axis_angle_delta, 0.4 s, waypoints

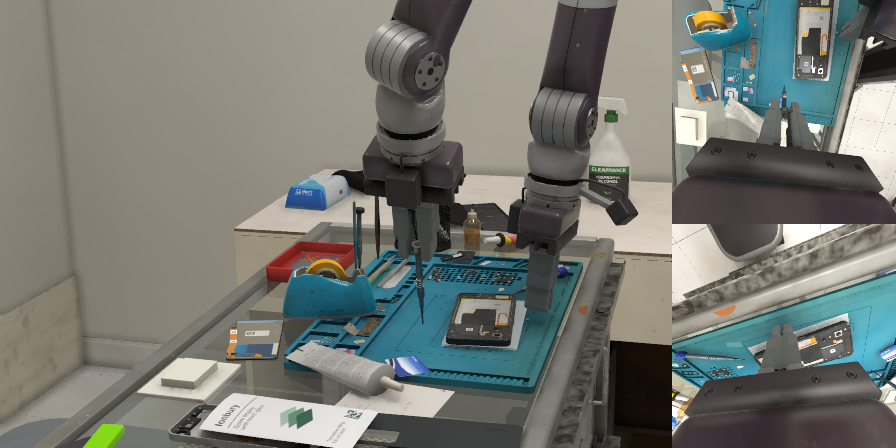R 327 129 36, 11 -1 -99, 12 99 0, 2. L 433 289 143, 6 -34 -94, -100 2 -7, 14. Base. Camera 121 1414 486, 33 -91 -26, -94 -33 -3

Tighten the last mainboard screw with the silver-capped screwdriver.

right position: 0.9 0.1 0.3; rotation: -0.01 0.38 0.92 4.6; gripper: 0.6
left position: 0.0 0.0 0.0; gripper: 0.0
base: 0.0 0.0 0.0
